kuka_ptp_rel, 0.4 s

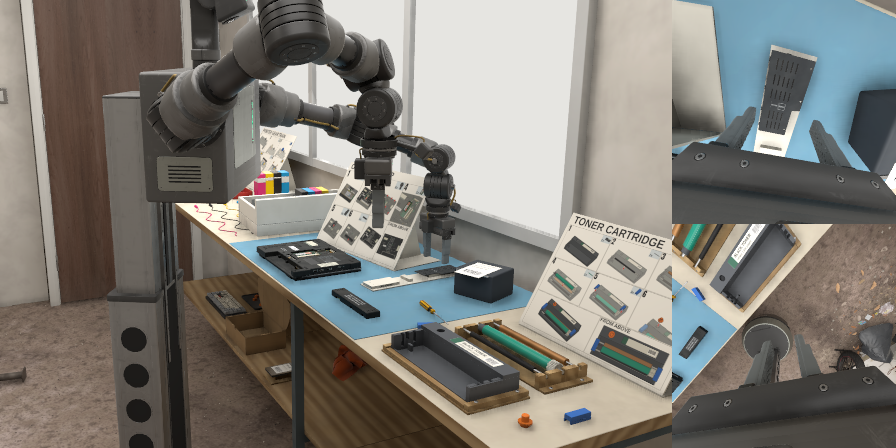R joints 127 41 -122 123 -70 19 -12, 450 -290 1143, 0 0 -100, 0 -100 0, 30. L joints 74 38 -97 55 -69 0 -37, 592 429 864, 0 -1 -100, 58 -82 0, 76. Torso joints 836. Base. Camera 500 -1608 1457, -10 97 -24, 100 10 0

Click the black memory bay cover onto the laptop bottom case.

R: PTP_REL {A1 0.01, A2 -0.05, A3 0.02, A4 0.03, A5 0.00, A6 0.01, A7 0.08}
L: PTP_REL {A1 -0.95, A2 -2.27, A3 -1.31, A4 -6.65, A5 1.50, A6 2.76, A7 -3.89}
